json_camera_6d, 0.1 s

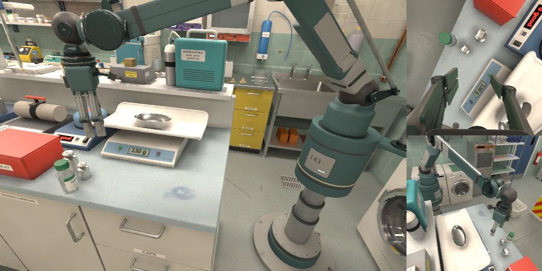R -384 -39 691, -3 86 50, -31 -48 82, 90. Camera 1420, 4 -87 -49
{"arm": {"position": [-0.384, -0.039, 0.691], "rotation": [-0.950, 0.133, -0.281, -0.310, -0.484, 0.818], "gripper": 0.090}}

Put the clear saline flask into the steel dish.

{"arm": {"position": [-0.413, -0.014, 0.652], "rotation": [-0.912, 0.168, -0.374, -0.408, -0.461, 0.788], "gripper": 0.086}}
